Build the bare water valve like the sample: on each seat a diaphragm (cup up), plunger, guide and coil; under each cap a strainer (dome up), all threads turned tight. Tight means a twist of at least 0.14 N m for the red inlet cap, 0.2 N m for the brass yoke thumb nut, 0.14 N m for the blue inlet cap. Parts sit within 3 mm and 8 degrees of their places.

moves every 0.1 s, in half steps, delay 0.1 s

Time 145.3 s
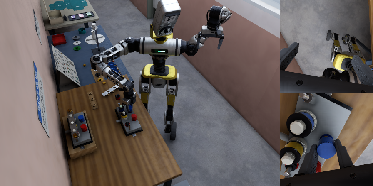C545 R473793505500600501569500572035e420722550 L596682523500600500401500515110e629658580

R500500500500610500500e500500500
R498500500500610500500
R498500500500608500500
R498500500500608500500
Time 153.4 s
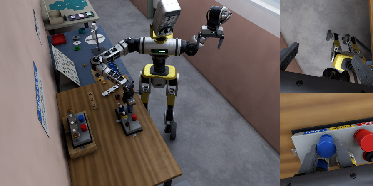C545 R473793505500600500525500403035e419724550 L596682523500600500401500515110e629658580

R500500500500520500500
hold
hold
R500500500500500500510
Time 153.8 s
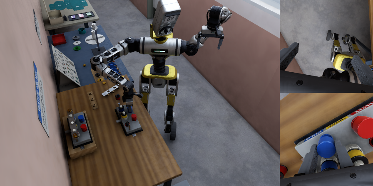C545 R473793505500600500508500400035e419724550 L596682523500600500401500515110e629658580

R500500500500500500509
hold
hold
R500500500500474500500
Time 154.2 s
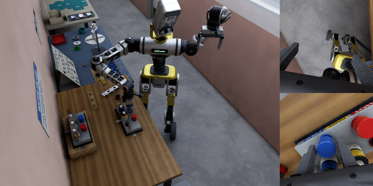C545 R473793505500600500508500400044e419724550 L596682523500600500401500515110e629658580

R500500500500430500500
R500500500500402500500
R500500500500394500500
R500500500500390500500e500488498
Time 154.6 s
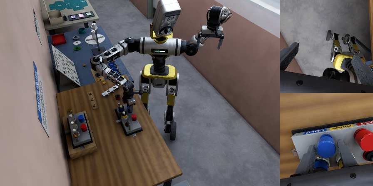C545 R473793505500600500567500426044e419724550 L596682523500600500401500515110e629658580

R500500500500390500500
R500500500500392500500
R500500500500392500500
R500500500500390500500
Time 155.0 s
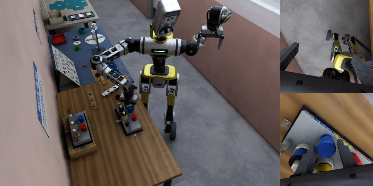C545 R473794505500600500599500490044e420723550 L596682523500600500401500515110e629658580

R500500500500390500500
R500500500500392500500e498492502
R500500500500392498500
R500500500500390500500
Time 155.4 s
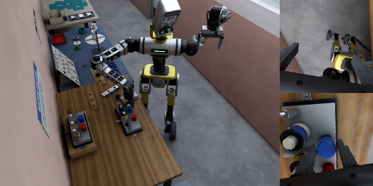C545 R473793505500600500574500567044e420722550 L596682523500600500401500515110e629657580

R500500500500392500500
R500500500500392500500
R500500500500390500500e503492496
R500500500500390500500
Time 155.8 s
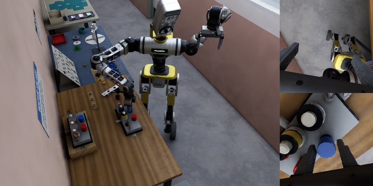C545 R473794505500600500500500600044e420721550 L596682523500600500401500515110e629658580

R500500500500392500500
R500500500500392500500
R500500500500392500500
R500500500500392500500e503490496
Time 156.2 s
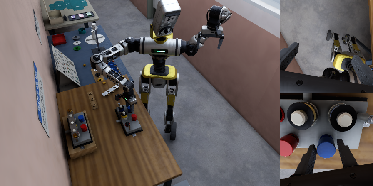C545 R473794505500600500426500567044e420721550 L596682523500600500401500515110e629658580

R500500500502390500500
R500500500502390500500
R500500500500392500500
R500500500500416500500
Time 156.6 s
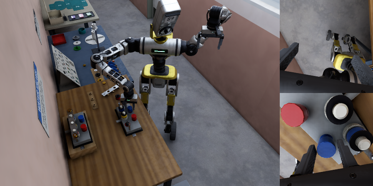C545 R473794505500600500400500490044e420719549 L596682523500600500401500515110e629658580

R500500500500460500500
hold
hold
R500500500500500500485
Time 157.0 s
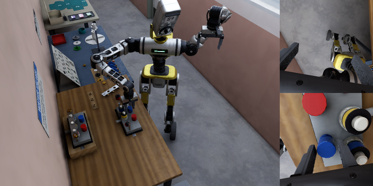C545 R473794505500600500407500463044e420720549 L596682523500600500401500515110e629658580

hold
hold
hold
R500500500500524500493
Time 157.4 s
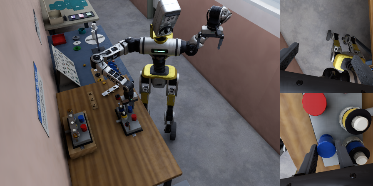C545 R473794505500600500407500463035e420720549 L596682523500600500401500515110e629658580

R500500500500564500504
R500500500500592500500
R500500500500600500500e498498502
R500500500500600500500
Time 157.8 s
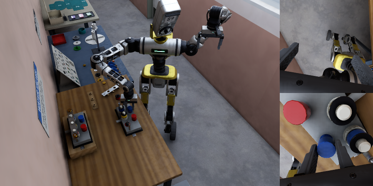C545 R473794505500600500403500523035e420720549 L596682523500600500401500515110e629658580

R500500500500600500500
R500500500500602500500
R500500500500602500500
R500500500500600500500e498498502
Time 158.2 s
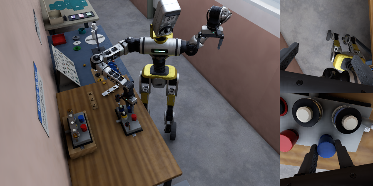C545 R473794505500600500447500584035e420721550 L596682523500600500401500515110e629658580

R500500500500600500500
R500500500500602500500
R500500500500602500500
R500500500500600500500
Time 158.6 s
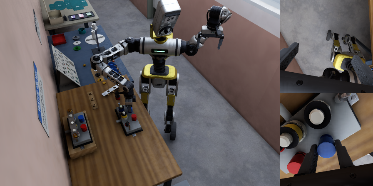C545 R473794505500600500521500598035e420722550 L596682523500600500401500515110e629658580

R500500500500600500500e500500500
R500500500500600500500
R500500500500600500500
R500500500500602500500
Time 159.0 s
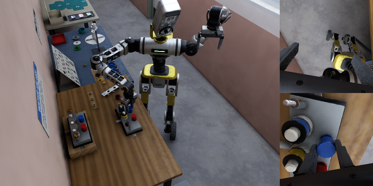C545 R473794505500600500588500548035e420722550 L596682523500600500401500515110e629658580

R500500500500602500500e498498502
R500500500500600500500
R500500500500600500500
R500500500500602500500
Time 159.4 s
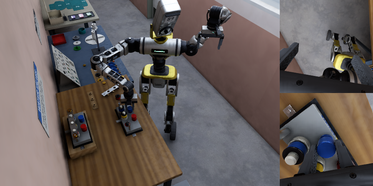C545 R473794505500600500598500482035e419723550 L596682523500600500401500515110e629658580

R500500500500602500500
R500500500500600500500e500500500
R500500500500600500500
R500500500500600500500
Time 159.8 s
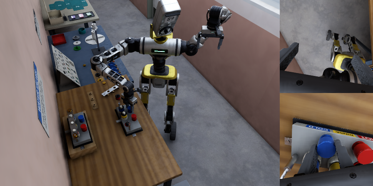C545 R473794505500600500550500413035e419724550 L596682523500600500401500515110e629658580

R500500500500600500500
R500500500500578500500
R500498500500538500500
hold
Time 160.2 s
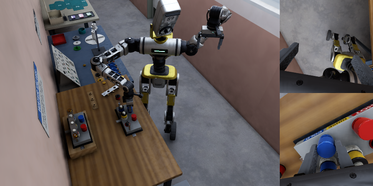C545 R473794505500600500507500400035e419725550 L596682523500600500401500515110e629658580

hold
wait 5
R498496500500500500510
R498496500500500500509
hold
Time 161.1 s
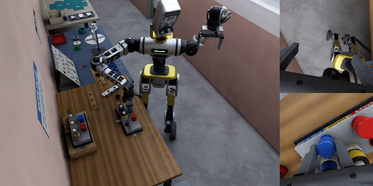C545 R473793504500600500507500400044e419725551 L596682523500600500401500515110e629658580

hold
R502502502500476500500
R502502502500432500500e503492496
R500502500500404500500
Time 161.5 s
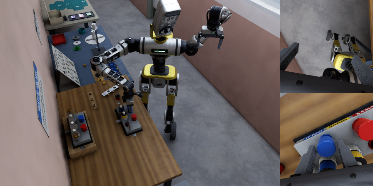C545 R473794505500600500531500405044e419724550 L596682523500600500401500515110e629658580

R500500500500396500500
R500500500500394500500
R500500500500392500500
R500500500500392500500e503490496
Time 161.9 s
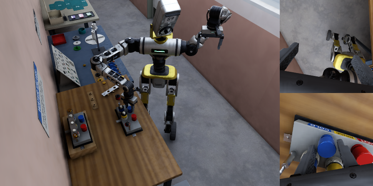C545 R473794505500600500590500457044e419724550 L596682523500600500401500515110e629658580

R500500500500394500500
R500500500500394500500
R500500500500394500500
R500500500500394500500
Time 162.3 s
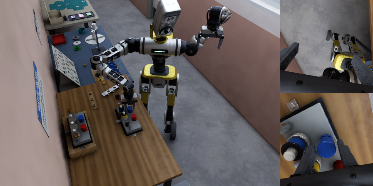C545 R473794505500600500593500536044e419722550 L596682523500600500401500515110e629658580

R500500500500394500500
R500500500500394500500e500494500
R500500500500394500500
R500500500500394500500
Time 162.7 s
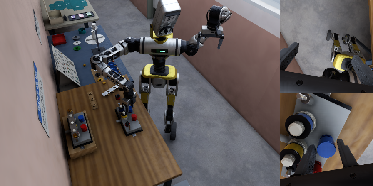C545 R473794505500600500538500592044e420722550 L596682523500600500401500515110e629657580

R500502500500392500500
R500500500500392500500e503492496
R500500500500394500500
R500498500500394500500
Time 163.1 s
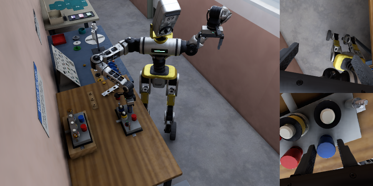C545 R473794505500600500458500591044e420721550 L596682523500600500401500515110e629658580

R498498500500394500500
R498500500500394500500
R500500500500394500500e503490496
R500500500500418500500
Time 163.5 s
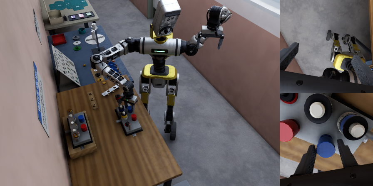C545 R473794505500600500405500532044e420720550 L596682523500600500401500515110e629658580

R500500500500462500500
hold
hold
R500500500500500500484
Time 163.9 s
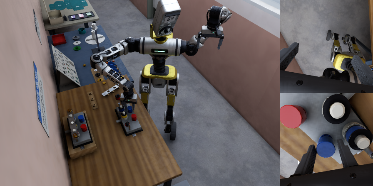C545 R473794505500600500401500516044e420719550 L596682523500600500401500515110e629658580

hold
hold
hold
R498500500500524500500
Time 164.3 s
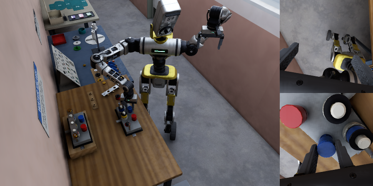C545 R473794505500600500401500515035e420719550 L596682523500600500401500515110e629658580

R498500500502564500500
R498500500502592500500
R498500500500602502504
R498500500500602502500
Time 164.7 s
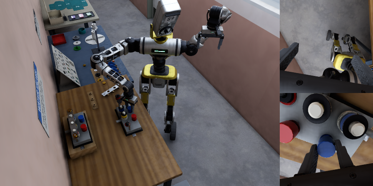C545 R473794505500600500435500576035e420720550 L596682523500600500401500515110e629658580

R498500500500602500500
R498500500500602500500e500500500
R498500500502602500500
R498500500502602500500
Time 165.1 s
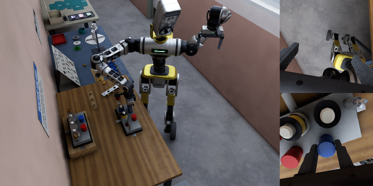C545 R473794505500600500497500600035e420721550 L596682523500600500401500515110e629658580

R498500500500602500500
R498500502500602500500e500498500
R498500502502602500500
R498500502502602500500
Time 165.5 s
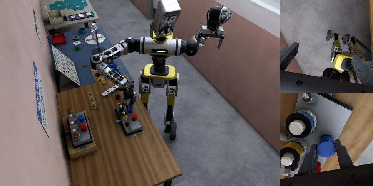C545 R473794505500600500575500566035e420722550 L596682523500600500401500515110e629658580

R498500502500602500500
R498500502500602500500
R498500502502602500500
R498500502502602500500e500500500
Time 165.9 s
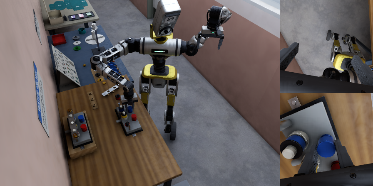C545 R473794505500600500600500504035e419723550 L596682523500600500401500515110e629658580

R500500502500602500500
R500500502500604500500
R500500502500604500500
R498500500500604500500e500500500
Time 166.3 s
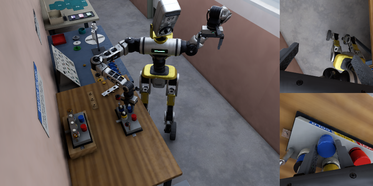C545 R473794505500600500574500433036e419724550 L596682523500600500401500515110e629658580

R498500500500604500500
R498500500500582500500
R498500500500542500500
hold
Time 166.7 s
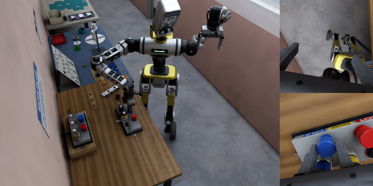C545 R473794505500600500528500404035e419724550 L596682523500600500401500515110e629658580

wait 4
R500502502
hold
hold
R500502502500502500510
R500502502500502500509
hold
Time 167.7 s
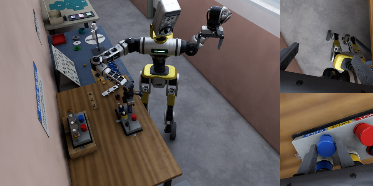C545 R473794505500600500527500404044e419724551 L596682523500600500401500515110e629658580

hold
R500492498
R500478498
R500460500
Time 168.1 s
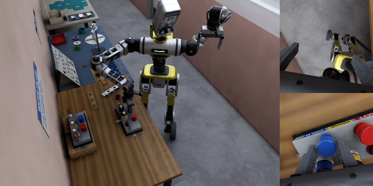C545 R473792505500600500527500404044e419724551 L596682523500600500401500515110e629658580

R500442500
R500440500
R500454500
R500472500
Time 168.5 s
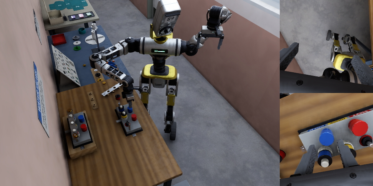C545 R473780505500600500527500404044e418719551 L596682523500600500401500515110e629658580

hold
R500498498
hold
hold
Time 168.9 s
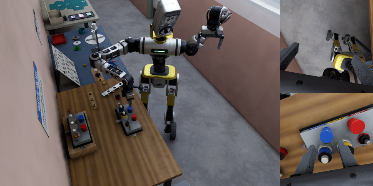C545 R473779505500600500527500404044e418718551 L596682523500600500401500515110e629658580

B501500503
B502500511
B505500522
R502500500 B508500533
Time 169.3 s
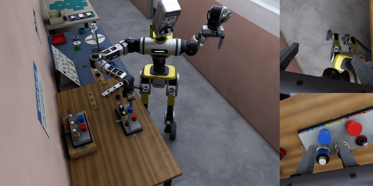C545 R476779502500600500530500405044e420718546 L599682525500600500401500512110e630658582

B511500543
R502500498 L502500500 B512501553
B514501561
B516501567
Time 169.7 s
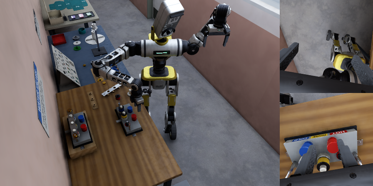C545 R493779488500600500545500411044e430718524 L610682531500600500400500496110e631658592

B517501572
B517501575
B517501576
B518501575
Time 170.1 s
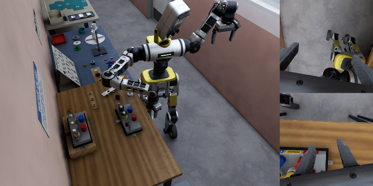C545 R519779474500600500564500423044e450718494 L624682542500600500404500473110e631658607

B517501573
B516501568
B515501562
B513501555
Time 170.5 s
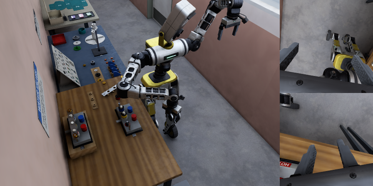C545 R547779467500600500579500439044e475718472 L634682556500600500412500453110e627658621

B511501547
B508501537
B506500526
R498500500 L498500500 B503500515
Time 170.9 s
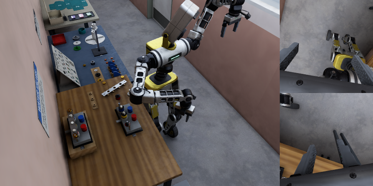C545 R563779466500600500586500449044e491718462 L639682565500600500418500442110e624658628

R496500499 L498500498 B503500504
B507500497
L500500498 B517500493
R503502496502500500500 B528500489
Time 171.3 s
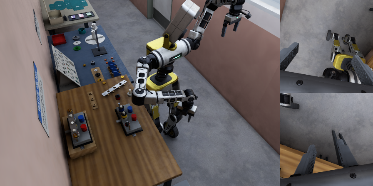C545 R564779463500600499586500448044e492718459 L640682561500600500418500443110e626658624

B537499485
B545499482
B552499480
B558499478
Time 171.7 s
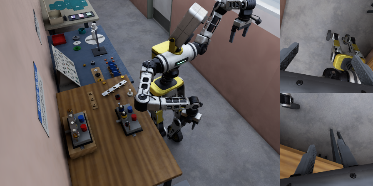C545 R568779446500600500583500444044e497718446 L650682539500600500415500448110e639658604

B562499476
B565498474
R498500500 B566498473
B565498474
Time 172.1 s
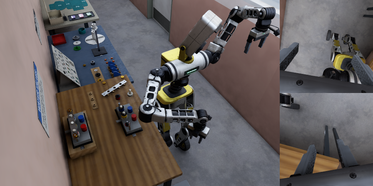C545 R574779419500600500578500437044e502718425 L663682506500600500411500454110e656658571

B563499475
B560499476
B556499477
B550499480
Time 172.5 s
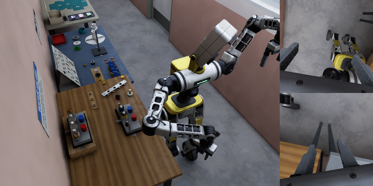C545 R576779394500600500573500432044e505718406 L672682474500600500408500461110e671658540

B542499483
B533499487
B524500490
B515500494
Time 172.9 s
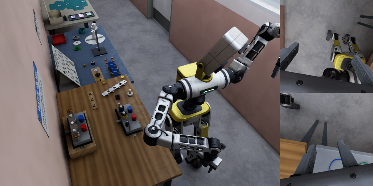C545 R577779380500600501570500429044e507718394 L676682455500600500406500465110e677658521

R502500502 B506500497
B500500494
B497500486
B497500476
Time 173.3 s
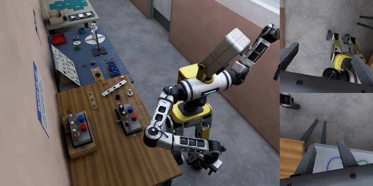C545 R575779379500600500568500427044e505718395 L675682453500600500405500468110e678658518

R498500500 B496500467
B495500458
L498500500 B495500450
B494501443
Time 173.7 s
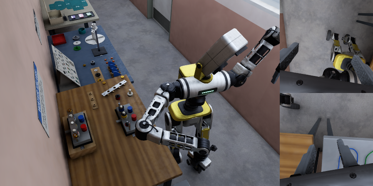C545 R560779383500600500558500419044e492718408 L669682443500600500402500480110e680658508

R498500500 B493501437
B492501431
B492500427
B491500424
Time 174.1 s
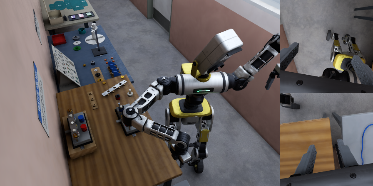C545 R536779394500600500540500408044e475718433 L656682430500600500400500501110e680658490

L500500498 B491501422
R500500500 L500500500 B491501421
B491501422
B491501423
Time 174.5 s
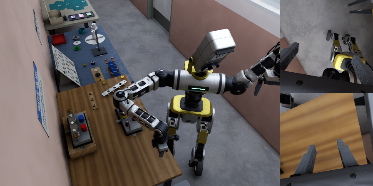C545 R513779412500600500517500401044e463718464 L637682418500600500403500525110e676658471

B492500426
B492500430
B493500435
B493501441
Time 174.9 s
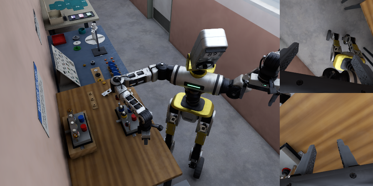C545 R494779436500600500492500400044e459718495 L616682411500600500412500548110e667658454

B494501448
B495500455
B496500464
R500500498 L500500500 B497500473
